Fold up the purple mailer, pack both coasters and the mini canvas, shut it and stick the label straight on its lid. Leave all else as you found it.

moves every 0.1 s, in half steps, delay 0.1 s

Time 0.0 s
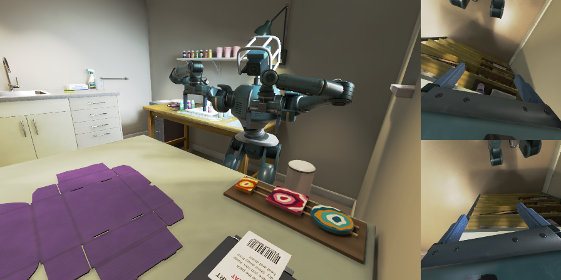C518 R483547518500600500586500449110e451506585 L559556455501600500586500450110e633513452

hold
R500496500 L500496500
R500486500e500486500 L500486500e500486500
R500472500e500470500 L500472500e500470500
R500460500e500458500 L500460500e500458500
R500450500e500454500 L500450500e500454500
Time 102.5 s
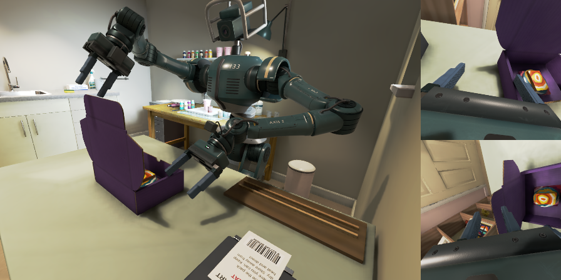C518 R422512383461580454552560561046e432483481 L481566360429551451442498582110e594524388

R494522492497500503500 L503522497
R490542486494500504500 L503526497
R489554484492498506500 L503528497
R492550487489500509484
R499540497479500518500
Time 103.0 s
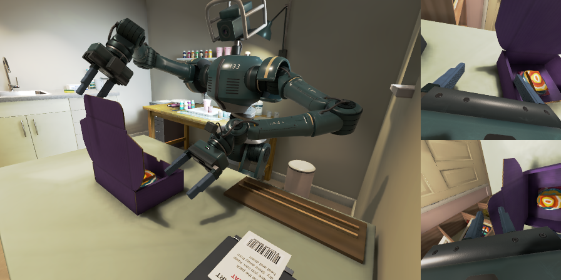C518 R421521381458576450549565558029e429488481 L481566360428550452442497582110e594525388

R506526508470500526481
R508536513467500529500
R507540511464502532494e478524520
R506530508459502533500
R504526508459500535500
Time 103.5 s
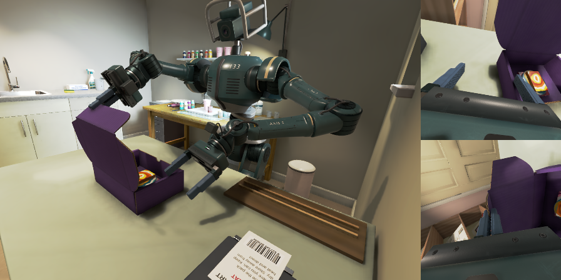C518 R423526383443549434532587537003e423492488 L481566360428550452442496582110e594525388

R499524504456500536495
R496520501456502538500
R494516498454502537500e512554483 Le494500498
R492510497454502537500e520550477
R492504497456502536500
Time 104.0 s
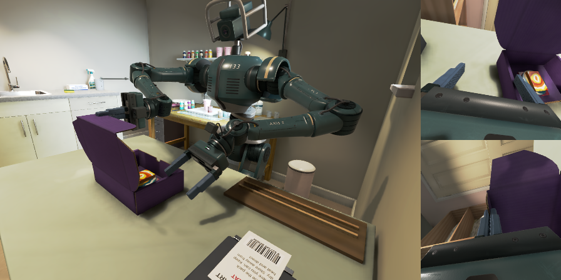C518 R424530384436492424495600493001e424507485 L481566360428550452442496582110e594525388

R495500503462502532500
R513498523480504514500
R533498547501504498500
R540502556515504486500e478478522 L508526496
R539510553521502482500
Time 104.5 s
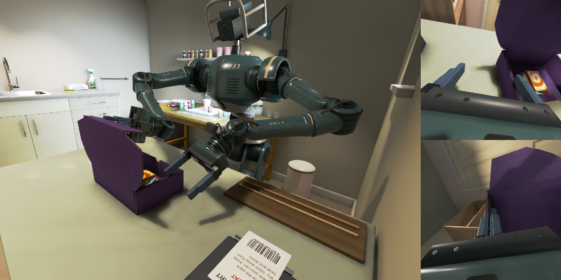C518 R430532391439472426482596479001e424511486 L481566360428550452442496582110e594525388

R538520551521502482500
R536532550518502485500
R535544546515502486500
R530550542515502486500e501518503
R526558536515502488500e504520499
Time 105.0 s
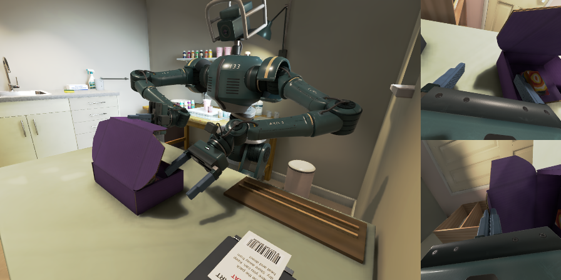C518 R440535403437488424492599490001e422512489 L481566361428550451442496582110e594525388

R519556525512502489520
R499524502
R477482480509504492540 L507522498
R459450478511504491532 L506502500
R448452491517500487540 L508478503503496492486
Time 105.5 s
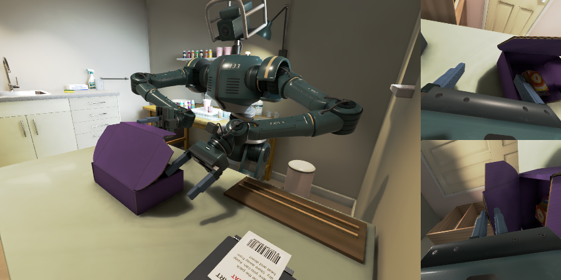C518 R443540407436496424497600497020e422513489 L481566360428550451442496581110e594524388

R442472516519496487540e458450562 L525458500521480518500
R441492537518492489540e455458578 L544448500542464544500
R440504545518490491540e460470588 L555450500553458556500
R435504542517490493539e464470593 L548446495556456559500
R432494526517490493500 L524434485556456559500
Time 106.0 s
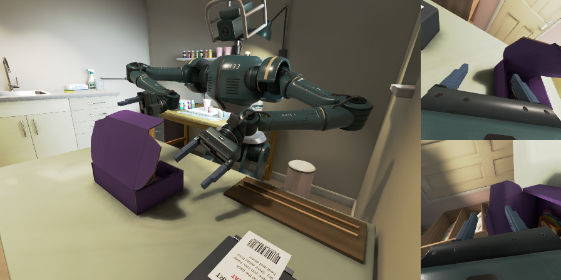C518 R426534413440516421508599514070e410501511 L491555360427545449431455557096e607521393

R430480508517490493500 L498420476556456559500
R430474493517492493500 L475412468557458557500
R432472483517492493500 L458408461553458556500
R440482465513494494500 L443424456545464549500
R450498449508496496500e506486475 L427450452536472537500
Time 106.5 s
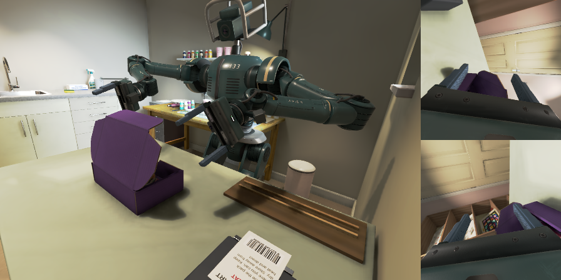C518 R407529413448532421512595530095e408492523 L486533353428536440457410498096e598525390

R461516434e510498453 L416490449520484522500
R469522435e511506449 L415518452
R484518459 L444524471500500500500
R496506486500500500500 L480510489
hold
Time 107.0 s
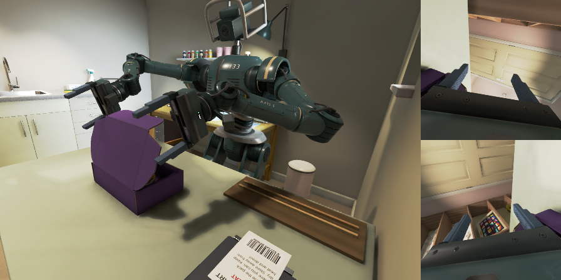C518 R399532399449534421513594533095e410492513 L468532342430535438470406481096e580530387

hold
hold
hold
hold
L500502500
hold
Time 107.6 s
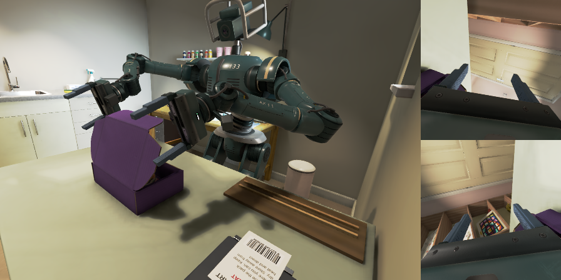C518 R399532400449534421513594532095e410492513 L469532342430534438470406482096e580530387

hold
hold
R503500484500498500500 L486498504500498500500
R509500473 L476498509
R514504484 L485502514
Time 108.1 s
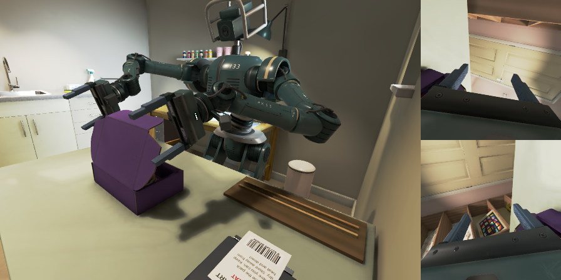C518 R400531397450534420512594533095e410492513 L467532343430534437470406482096e579531387

R516506503 L502508518
R521508513 L511510525
R522512516 L513512525
R526518517 L512518527
R528520518 L511520529
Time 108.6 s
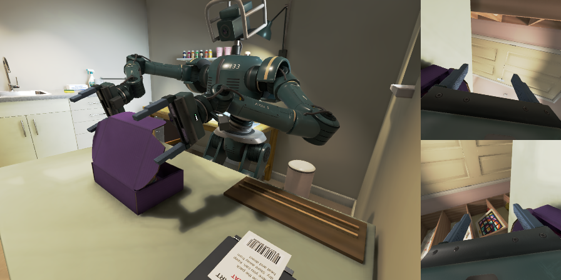C518 R404534399450534421512594533095e411494511 L468534348431534437470406482096e579532387

R526520511 L506520525
R521516505 L501516522
R523512501501496503500 L497514522498502499500
R523508499504496508500 L494510523493504496500
R525504496507496511500 L490506522492504491500
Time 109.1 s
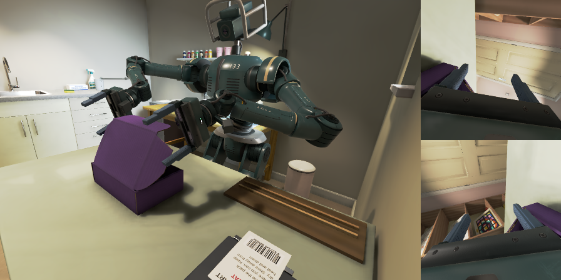C518 R409537403449534421509593534095e410496513 L471537353431534436468406485096e582534389

R527502494509496510496 L488504523493504489495
R530504491513494506500 L484506528494504485500
R535508491515494505495e514476471 L485508533497504484496
R539510490515496507500 L482510536497506484500
R541512491514496509495 L481512538494506485495
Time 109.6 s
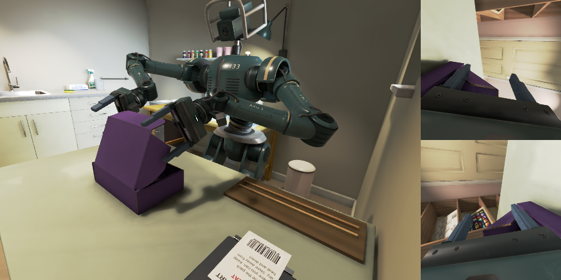C518 R416539401450539423500589545087e412492508 L468539360433539436456411492087e579534388

R540512488510496508500 L480512535494504487500
R534508486508496507496 L478510533496502492496
R529506484 L479506525499502496500e475502500
R522504486 L481504519e479498499
R512502489 L488504511500500500500
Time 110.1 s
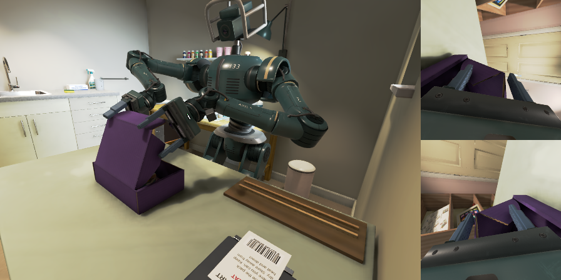C518 R425541398449542425493585552078e416490500 L463541367435542437448415497078e572535388

hold
hold
hold
R501504503497500501495 L501504503499502502494
R503508505495500503500 L504510506496502505500
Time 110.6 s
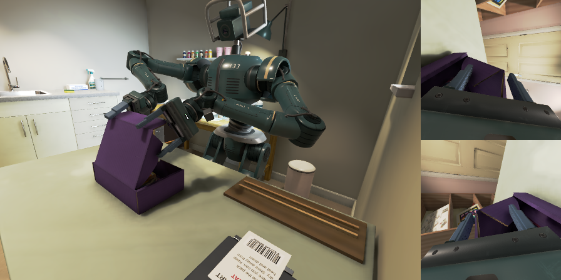C518 R426541397449542425493585552078e417490498 L463541368435541436448415497077e570535388

R508516513486500510500 L511514512487500513500
R514522520477500518500 L517522518477498518500
R516528522473500523500 L518526521473500523500
R516530520473502523500e506550483 L516528520471500522500
R514532520471502522500e511552480 L517530518471500522500e515526518
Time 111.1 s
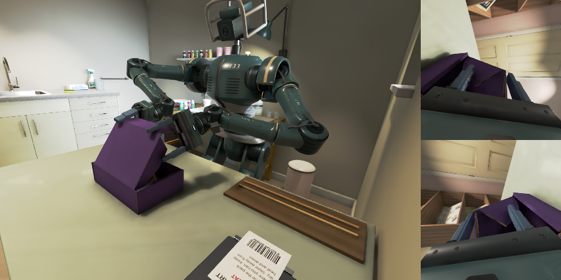C518 R429545402445520419480591536073e416498498 L466546373430520431461409513072e576541392

R510530520474500521506 L515530518477502520503e525536527
R489518526485500512500 L508528509494510506500e528518518
R470502534501500498509 L503528499514516490500
R465482535525498475500 L500524494523518482500
R475472532547496455508 L501530492525516481500
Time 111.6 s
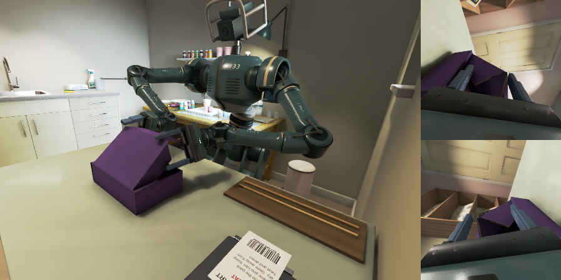C518 R426549410444511418476593529084e414503502 L468553375424513437467408520076e584544394

R494466525551496448500e478416573 L502526494517510487500
R504470518550498451500e492430550 L503524497
R508474513549502455500e505438523 L501524498
R514476509548508457500e508462501 L501526498503500499497
R521480505550512458500e510492476 L499532496503500497496
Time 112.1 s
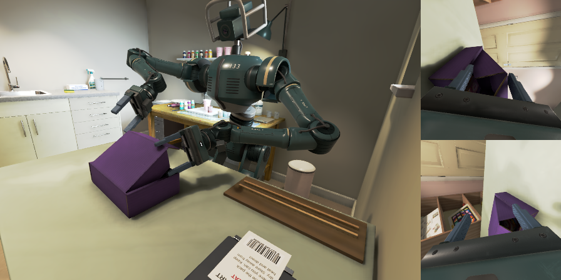C518 R426541414459561432510577563092e411487513 L469556375421520442464408516075e586542393

R532494492553518455500e518514441 L499534496503500497509
R550508477556524451500e539510403 L499532496504498495500
R567524457556530453500
R579534442550532458500
R572540442543528466500 L499532496
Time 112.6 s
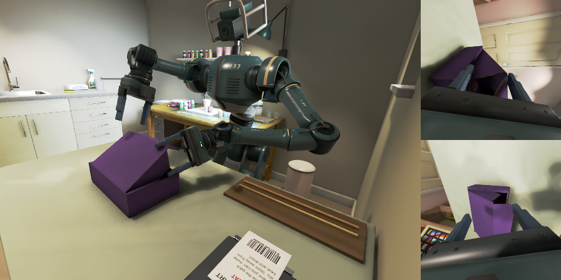C518 R439541409484596477549528583092e419487495 L469556375421520442465408516074e586542394

R557536450534520474500
R546530457529512476500
R538526462524510479500
R523516476515506488500
hold
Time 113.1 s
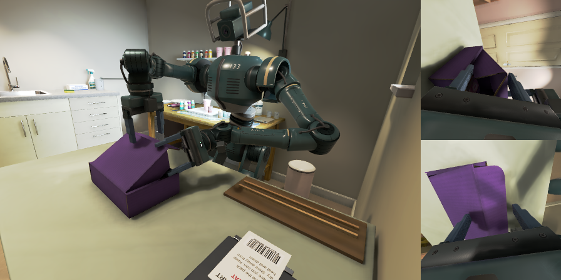C518 R454549398506600507563491577092e442496470 L469556375421520442465408516074e586542394

R495502496
hold
hold
hold
R496504494
R494504492
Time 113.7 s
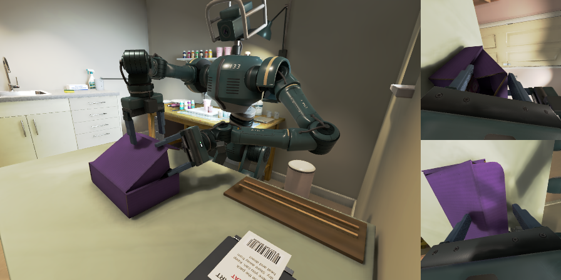C518 R454549398506600507563491577092e444496468 L469556375421520442465408516074e586542394

hold
hold
R497506495500502500500
R493524489496506505500
R487540481491512508490
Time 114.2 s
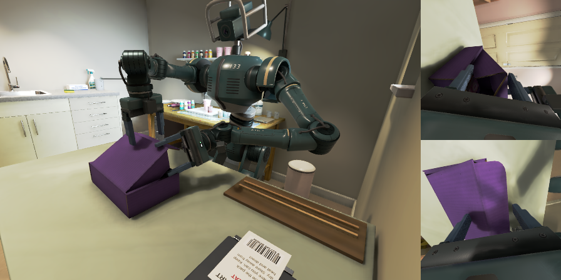C518 R453550397505600506565492576092e445497468 L469556375421520442465408516074e586542394

R487534483486510510500
R490520486485504514479
R491518490487500515500e480488514
R492516493487500513484e481492513
R492514491488500511500e483498513
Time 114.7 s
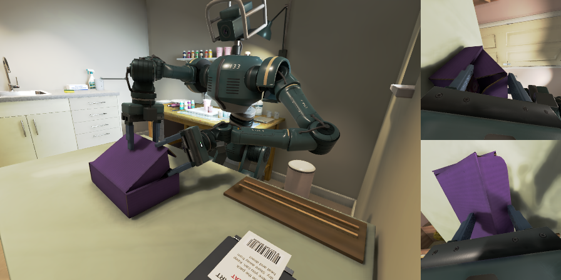C518 R451555393493599493568510573068e441497470 L469556375421520442465408517074e586542394

R494514494490500509490e489496507
R492514491493500508490e493500508
R494514494494500506490e495500503
R496514494
R497514497502500501490
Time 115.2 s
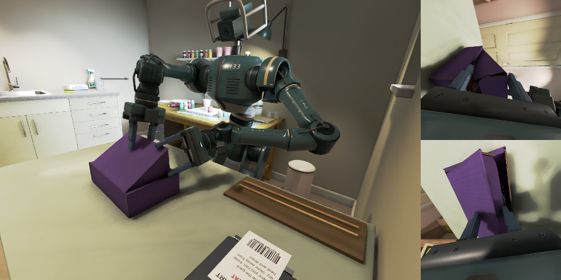C518 R449555391484597483567524571047e438495473 L469556375421520442465408517074e586543394

R497514497503500499490
hold
hold
R501514503505500497507
hold
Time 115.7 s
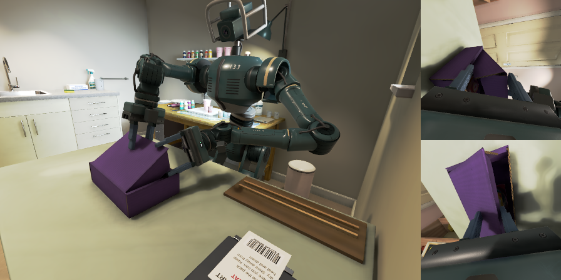C518 R448555391483597481566525570040e438495473 L469556375421520442464408517074e586542394

R500514500
hold
R497504495500500500500 L497504495500500500500
hold
hold
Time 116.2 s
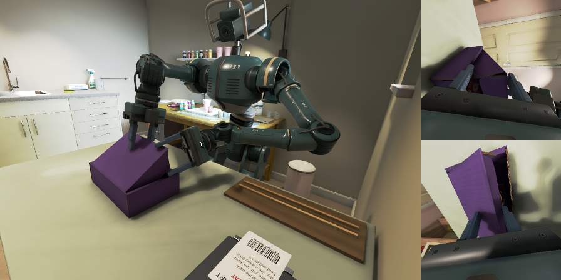C518 R449555391483597481566525570047e438495473 L469556375421520442464408517075e586542393

hold
hold
R503508505503500497500 L499518497
R504514508506500496496 L501528498500500500500
R506520508503500499500 L501530498
R506526506499500502500
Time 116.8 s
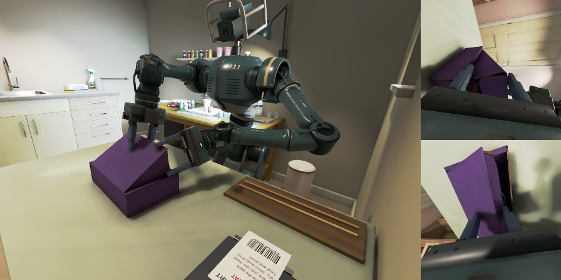C518 R449555391484597482567524570049e438495473 L469556375421519442465408518074e586542394

R508532509
R511540512505498497504 L499526496
R512546515 L499512496
R509546511 L499510496
R497504495503500499500 L497504495500500500500
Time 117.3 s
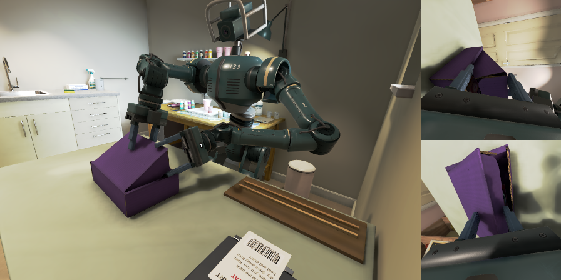C518 R449556392480596478566529569052e436495474 L469556375420519443465408518075e586542394

R497504495503500499496
hold
hold
hold
R503510503510500491500 L500512500497500501511
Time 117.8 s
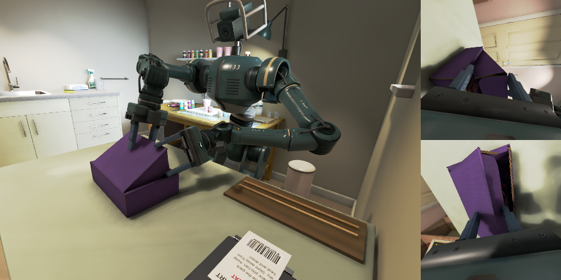C518 R449556391479595478566530569050e436495474 L468556374420520443464408517074e586542393

R504512506513502485492 L500518500
R504520506
R508528507505500497500
R509536510
R511542510505500497505 L500522494
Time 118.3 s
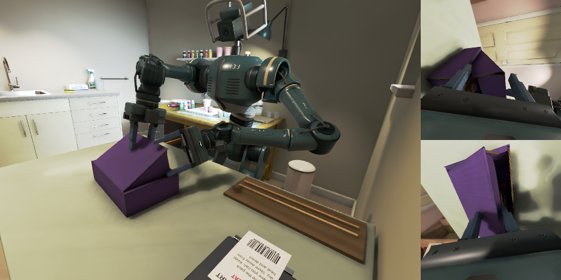C518 R449555391483597481568526568044e437496473 L468555375420519443465408519083e586542394

R513550513 L500508494
R511556512509498492514 L503492491
R516560516516498489500 L518476477
R512560515520498484511 L539464458501498504460
R510570520523500482500 L568458430502494507460
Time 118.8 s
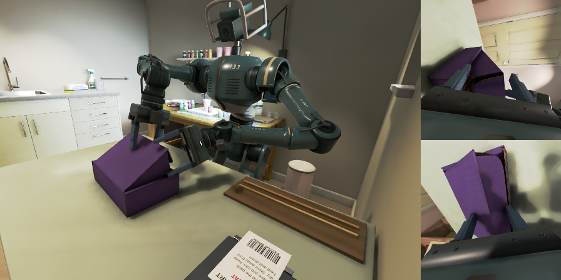C518 R451556393482596479568528568065e436496474 L469555374420521444464408517087e587541393

R499580527522502484500 L589456405503490509460
R497504497500500500500 L485504508497500497460
R507460479
L462514544497504497500
hold
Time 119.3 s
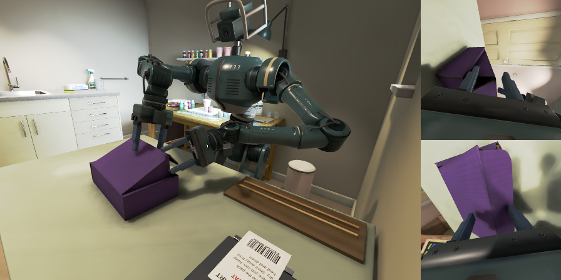C518 R454556391484596478567527569074e437496473 L472555372418523447466407512047e591539393

hold
hold
L490488499497508497540
R497500501503500499507 L482480498493514496540
R492500504508502494500 L479484499493512496540
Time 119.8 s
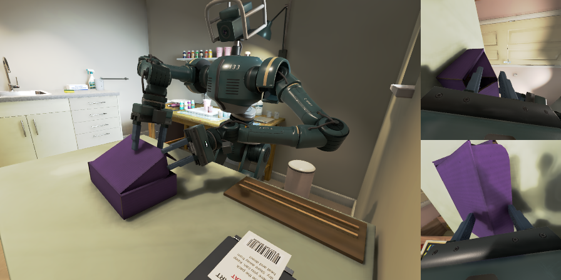C518 R454556392485597480567525570074e437496473 L471553372417522449465408516041e591537392

R487500508516502489500 L479502499497506497540
R482504509519504487500 L482516498500500500537
R482506509518504489496 L488524498
R486506504 L494526500500500500500
R492504499502500501489 L498520499
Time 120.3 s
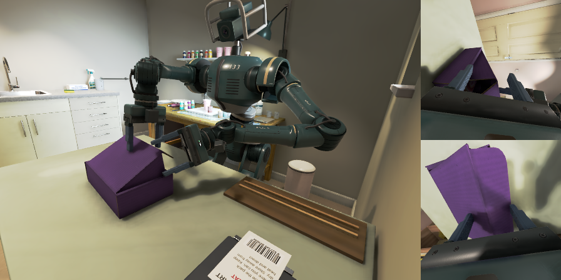C518 R451556394494600493571509570077e440498471 L467555371416523451464409519086e588539392

R493502496496500505500 L500514500
R494502494494500506490
R492502493491500508500
R492502493491500508489
R490502492493500508500
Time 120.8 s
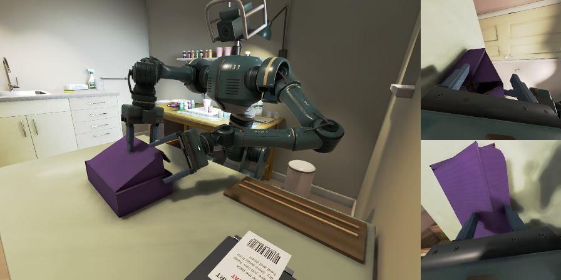C518 R449556392489599489570516570056e438498472 L467558371416523451464409519092e588540393

R494502494494500506491
R494502494
R495504496
hold
R499504497
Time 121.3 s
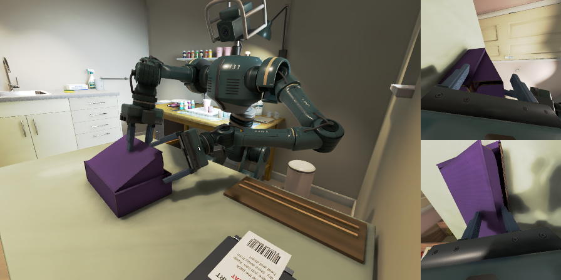C518 R447556391485598485569521569044e438498472 L467557372416523451464409519092e588540392

hold
hold
R500504500500500500500
R500508500497500503500
R502512501496500505500
R501512503494500506500
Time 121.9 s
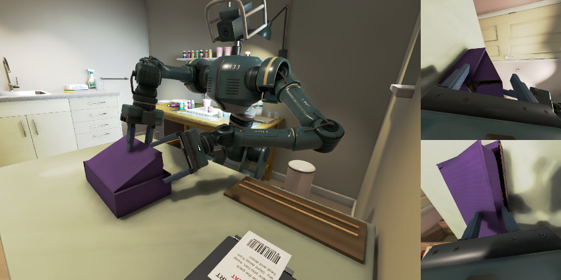C518 R447557391483597483569524568044e437498473 L467557371416523451464409519092e588540392

R501512503494500506500e492496506
R501512503494500506500e495494503
R501512503494500506500
R501514503494500506500
R501512503496500505500 L500500500
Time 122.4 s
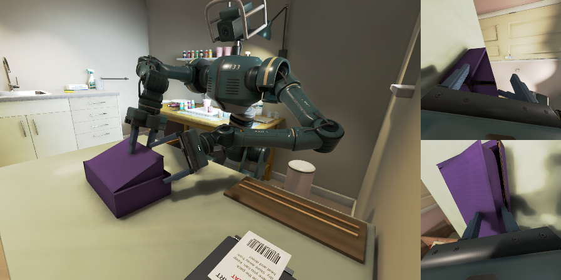C518 R448560391477594477567533566044e435497474 L467558371416523451464409519092e588540393

R501512503496500505500
R501514503494500506500
R501512503
R502506501499500502500
R500504500
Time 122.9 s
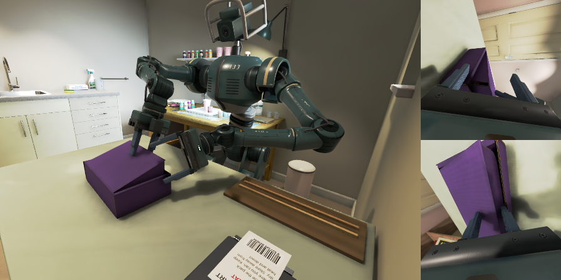C518 R448562392472592473565539565044e435497475 L467558372416523451464409519092e588540393

hold
hold
R504508506507500492518 L516490482
R508512509513500485526 L536480463502500501460
R509512510519500481500 L562474443505496504460
R510508508518500483500 L581474430510490508460
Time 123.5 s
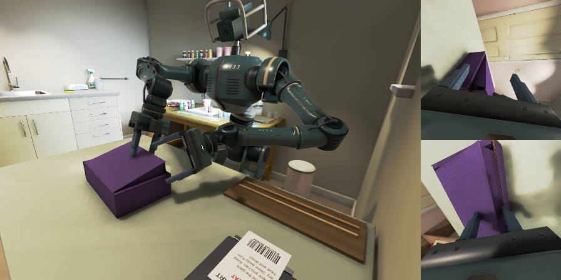C518 R449563393477594477567533566054e435498475 L470556368416523451464408519089e591537392

R508512507516500484500 L589476424513488511460
R507520504513500485500 L589476422513488511465
R505524504510500491500 L590476421514488509500
R504526501 L589480422514488509500
R502526501 L591486423513488511500
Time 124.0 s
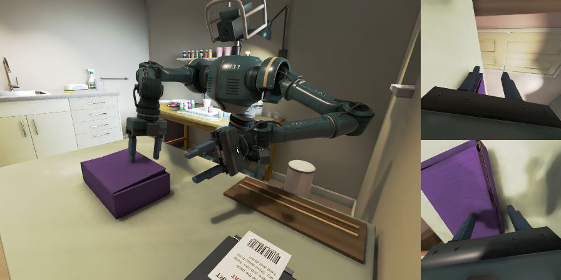C518 R451567394489599489571515569070e438503472 L495548346419522445472404504040e612523396

R500522500 L592494421513488511500
R500514500 L593498419514488509500
R500508500501500498460 L591504419514488509500
R490482499497500495460e489484507 L591506419514488509500
R475454500493500489460 L584506427512490508500
